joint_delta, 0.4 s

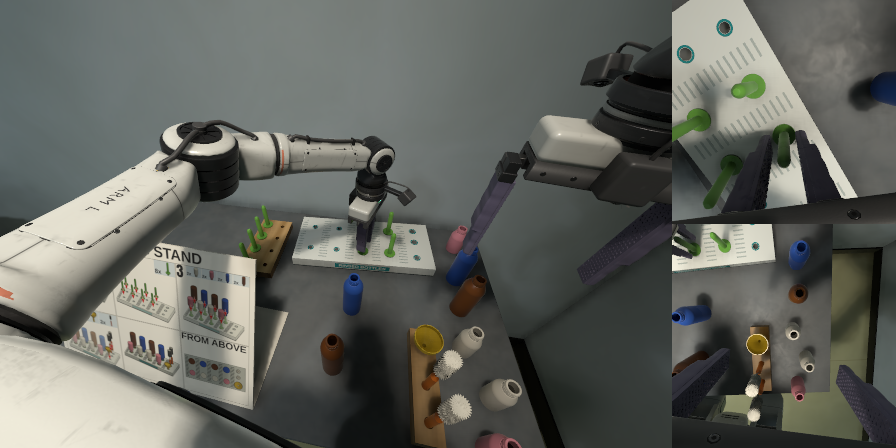R joints 98 34 -71 103 -77 111 -108, 418 -140 312, 0 0 -100, 0 -100 0, 128. L joints 88 13 -105 57 97 -76 -55, 582 106 71, 0 0 -100, -99 14 0, 29. Torso joints 389. Base. Head 20 44. Camera 147 28 562, 67 25 -70, 34 -94 0

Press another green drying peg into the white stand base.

R507499495497505498499500 L592568522585539454420500 T498 B500500500 E500500
